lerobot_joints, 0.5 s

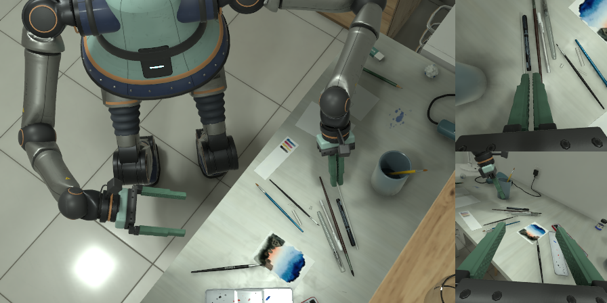R joints 44 17 -26 86 -88 68 -58, 532 12 197, 16 96 -25, 98 -13 14, 80. L joints 43 82 -49 116 64 -65 -138, 458 396 75, 47 4 -88, 9 -100 1, 5. Torso joints 249. Camera 1041 60 1573, -42 5 -90, 15 99 -1
{"right_j1.pos": 43.7, "right_j2.pos": 17.1, "right_j3.pos": -25.7, "right_j4.pos": 85.8, "right_j5.pos": -88.0, "right_j6.pos": 67.6, "right_j7.pos": -58.5, "right_grip.pos": 100, "left_j1.pos": 43.2, "left_j2.pos": 81.6, "left_j3.pos": -49.3, "left_j4.pos": 115.7, "left_j5.pos": 63.9, "left_j6.pos": -65.3, "left_j7.pos": -138.3, "left_grip.pos": 6, "t1.pos": 248.6}

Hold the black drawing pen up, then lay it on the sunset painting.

{"right_j1.pos": 43.6, "right_j2.pos": 17.2, "right_j3.pos": -25.7, "right_j4.pos": 85.8, "right_j5.pos": -88.0, "right_j6.pos": 67.6, "right_j7.pos": -58.4, "right_grip.pos": 100, "left_j1.pos": 38.4, "left_j2.pos": 77.3, "left_j3.pos": -52.8, "left_j4.pos": 111.0, "left_j5.pos": 56.7, "left_j6.pos": -59.1, "left_j7.pos": -136.7, "left_grip.pos": 0, "t1.pos": 248.6}
